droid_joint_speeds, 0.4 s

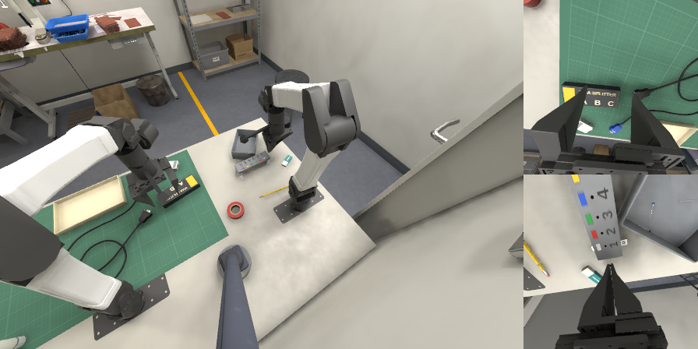R joints -8 -5 122 62 98 82, 300 -315 61, -1 -13 -99, 100 0 -1, 3. L joints 38 13 92 77 90 42, 268 101 110, -5 3 -100, -7 100 4, 75. Camera -100 -36 632, 46 -28 -84, -52 -86 0

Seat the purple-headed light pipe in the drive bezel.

[-0.03, -0.01, -0.12, 0.14, 0.00, -0.04, 1.00, 0.00, 0.00, 0.00, 0.00, 0.00, 0.00, 0.00]
